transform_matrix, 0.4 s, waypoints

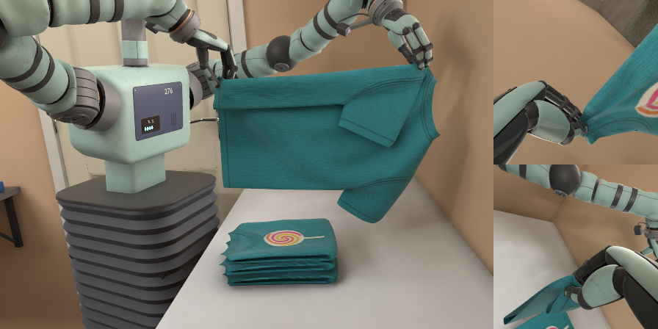R 358 -99 369, -5 17 -98, 60 80 11, 0, tips 12 36 103, 15 48 105, 3 49 106. L 723 22 370, 36 12 -93, -58 81 -11, 0, tips 13 -35 103, 15 -48 105, 4 -47 104. Base. Camera 821 -804 391, -49 84 -23, 87 49 -9
right matrix: -0.802 0.595 -0.053 0.358 0.580 0.796 0.170 -0.099 0.143 0.105 -0.984 0.369; gripper: 0.000; thumb: 0.012 0.036 0.103; index: 0.015 0.048 0.105; middle: 0.003 0.049 0.106
left matrix: -0.737 -0.575 0.355 0.723 -0.574 0.810 0.121 0.022 -0.358 -0.115 -0.927 0.370; gripper: 0.000; thumb: 0.013 -0.035 0.103; index: 0.015 -0.048 0.105; middle: 0.004 -0.047 0.104
base: 0.000 0.000 0.000

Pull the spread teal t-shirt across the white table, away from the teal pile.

right matrix: -0.801 0.596 -0.053 0.358 0.581 0.796 0.170 -0.099 0.143 0.105 -0.984 0.370; thumb: 0.016 0.062 0.089; index: 0.017 0.029 0.096; middle: 0.004 0.039 0.100
left matrix: -0.737 -0.577 0.352 0.723 -0.573 0.810 0.127 0.023 -0.358 -0.108 -0.927 0.369; thumb: 0.017 -0.062 0.089; index: 0.017 -0.028 0.096; middle: 0.004 -0.039 0.101
